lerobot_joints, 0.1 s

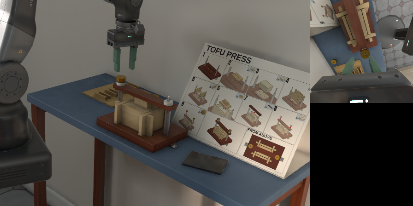R joints -21 23 97 0 60 103, 466 88 186, 0 0 -100, -99 -13 0, 44. Torso joints 499. Camera -157 -1283 698, 44 81 -39, 89 -45 7
{"j1.pos": -21.1, "j2.pos": 23.3, "j3.pos": 96.9, "j4.pos": 0.2, "j5.pos": 59.9, "j6.pos": 103.4, "grip.pos": 40, "t1.pos": 498.9}

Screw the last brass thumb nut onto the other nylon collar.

{"j1.pos": -21.6, "j2.pos": 24.9, "j3.pos": 93.5, "j4.pos": 0.1, "j5.pos": 61.8, "j6.pos": 94.8, "grip.pos": 40, "t1.pos": 498.9}
